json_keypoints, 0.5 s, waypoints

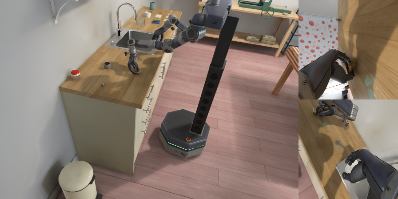R 459 -110 1036, 6 -7 -100, 76 65 1, 32, tips 15 23 125, 24 70 125, 6 70 125, -10 40 66, -22 39 59. L 473 293 930, -68 12 -72, -17 -99 0, 29, tips 15 -25 124, 24 -69 126, 6 -70 125, -10 -40 66, -22 -39 59. Camera -134 1570 1805, 27 -72 -64, -91 -40 7
{"right": {"points": [451.6, -102.4, 1155.1, 439.5, -127.1, 1035.5, 478.9, -93.8, 1035.8], "thumb": [14.7, 23.5, 124.7], "index": [23.9, 69.9, 125.4], "middle": [6.3, 70.2, 125.4], "ring": [-9.9, 40.2, 66.0], "little": [-21.7, 39.0, 59.2]}, "left": {"points": [555.1, 279.0, 1016.3, 469.0, 268.6, 929.8, 477.4, 317.3, 929.8], "thumb": [14.9, -24.8, 124.3], "index": [23.8, -68.9, 125.6], "middle": [6.4, -69.5, 125.2], "ring": [-10.1, -40.4, 65.7], "little": [-21.5, -39.0, 59.3]}}

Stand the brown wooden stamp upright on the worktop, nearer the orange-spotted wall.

{"right": {"points": [451.7, -102.5, 1155.1, 439.6, -127.2, 1035.5, 479.0, -93.9, 1035.8], "thumb": [14.8, 23.9, 124.7], "index": [23.8, 70.0, 125.4], "middle": [6.3, 69.5, 125.3], "ring": [-9.5, 40.3, 66.2], "little": [-21.5, 38.9, 59.2]}, "left": {"points": [555.2, 278.2, 1016.0, 470.0, 275.3, 929.8, 476.3, 310.7, 929.8], "thumb": [15.0, -29.1, 124.3], "index": [23.8, -57.7, 125.7], "middle": [6.4, -63.3, 125.3], "ring": [-10.1, -40.5, 65.7], "little": [-21.3, -38.9, 59.4]}}
